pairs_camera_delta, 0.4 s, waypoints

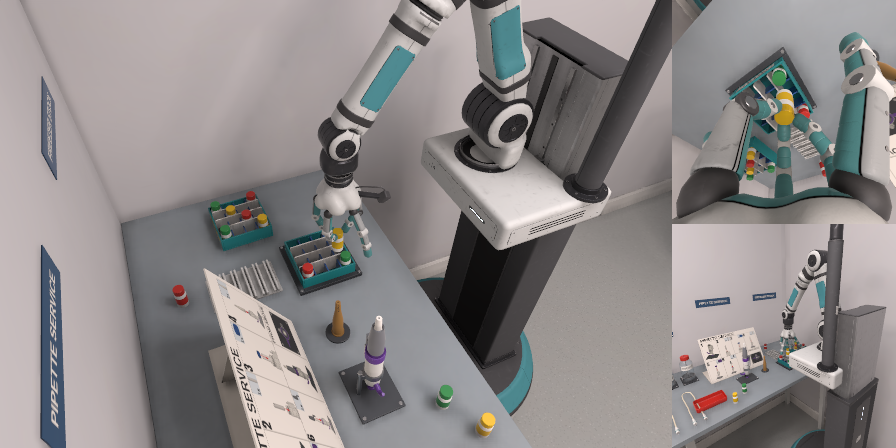R 4 15 1109, -1 72 70, -90 30 -32, 20, tips 0 -17 146, 90 -29 145, 11 15 146, -11 15 146, -98 -32 141. Base. Camera 947, 0 -71 -71

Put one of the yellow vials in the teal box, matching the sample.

position x=-25 y=-1 z=+31 rotation rx=+0.7 ry=+3.9 rz=+3.4 grip=-15 thumb thumb_x=+0 thumb_y=+8 thumb_z=-4 index index_x=+0 index_y=+0 index_z=+0 middle middle_x=-5 middle_y=-5 middle_z=-4 ring ring_x=+5 ring_y=-6 ring_z=-4 little little_x=-1 little_y=-1 little_z=-1 | base forward=+0 left=+0 turn_left=+0.0
